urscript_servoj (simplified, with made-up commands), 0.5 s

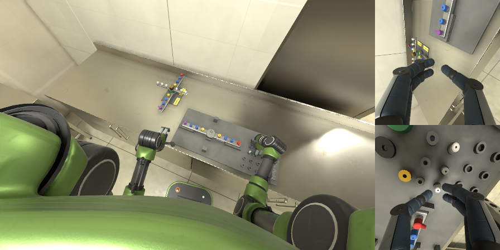R joints 20 -2 94 22 -64 138, 477 -333 67, -8 -3 -100, -95 -29 8, 19, tips 0 -19 145, 12 17 147, -12 17 146. L joints 0 -30 136 0 -96 0, 394 220 212, 77 0 -64, -64 0 -77, 13, tips 0 16 145, 12 -14 146, -12 -14 146. Torso joints 824. Base. Camera 94 16 941, 46 12 -88, 24 -97 0
right: servoj([0.3487, -0.0343, 1.6431, 0.3924, -1.1229, 2.4080])
right: rq_move(217)
right: set_thumb([0.000, -0.019, 0.145])
right: set_index([0.012, 0.017, 0.147])
right: set_middle([-0.012, 0.017, 0.146])
left: servoj([-0.0044, -0.5151, 2.3683, -0.0002, -1.6790, 0.0043])
left: rq_move(228)
left: set_thumb([0.000, 0.016, 0.145])
left: set_index([0.012, -0.014, 0.146])
left: set_middle([-0.012, -0.014, 0.146])
set_torso([0.824])
set_base([0.000, 0.000, 0.0000])

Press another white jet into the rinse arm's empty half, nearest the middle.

right: servoj([0.3384, -0.0428, 1.6288, 0.3936, -1.0938, 2.4121])
right: set_thumb([0.000, -0.019, 0.146])
right: set_index([0.012, 0.018, 0.146])
left: set_index([0.012, -0.015, 0.147])
left: set_middle([-0.012, -0.015, 0.147])
set_base([0.000, 0.000, 0.0002])
